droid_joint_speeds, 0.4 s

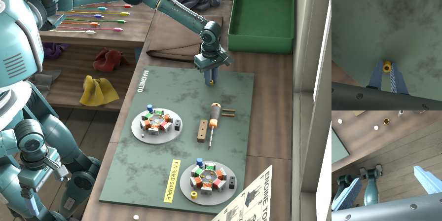R joints 99 78 -97 123 -88 90 -135, 360 -329 207, 0 0 -100, 0 -100 0, 110. L joints 79 49 -106 54 99 -66 -34, 540 449 28, 0 0 -100, -63 -78 0, 17. Torso joints 388. Base. Camera 1041 -1035 1301, -31 67 -67, 92 38 -5

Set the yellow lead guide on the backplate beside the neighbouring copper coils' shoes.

[0.00, 0.00, 0.00, 0.00, 0.00, 0.00, 0.00, 0.00, 0.15, 0.13, 0.00, 0.36, -0.11, -0.10, 0.04, 1.00, 0.000, 0.000, 0.000, 0.000]
